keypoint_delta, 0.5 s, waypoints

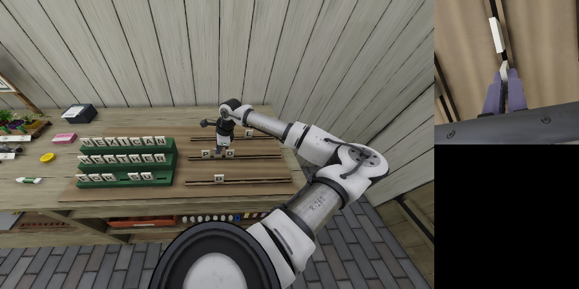R 3 525 441, -20 98 -1, -4 0 100, 6. Base. Camera 596, 0 74 67, 100 0 0

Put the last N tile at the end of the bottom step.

R453433453500501505501501493
